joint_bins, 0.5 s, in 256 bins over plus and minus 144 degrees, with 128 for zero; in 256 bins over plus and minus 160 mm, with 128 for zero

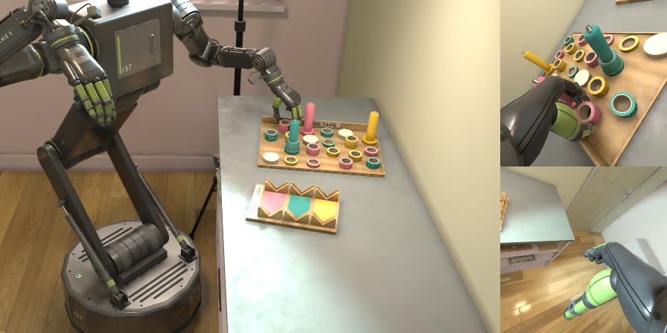R joints 117 81 -71 117 93 -98 36, 374 -360 413, 0 0 -100, 100 0 0, 96, tips 15 -12 123, 21 106 124, 4 106 125, -13 107 122, -28 104 102. L joints -28 39 28 126 38 -70 15, 336 421 43, 1 1 -100, -98 -17 -1, 35, tips 15 -22 124, 24 -71 125, 6 -73 125, -10 -40 60, -21 -40 54. Torso joints 411. Base. Camera 1393 -1064 1081, -52 65 -56, 75 65 5

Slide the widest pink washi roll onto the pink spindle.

128 128 128 128 128 128 128 255 128 128 128 128 128 128 128 128 128 128 128 128 128 128 128 134 137 135 131 137 116 133 54 129 127 128 128 127 128 128 128 128 128 127 126 128 128 126 128 128 128 128
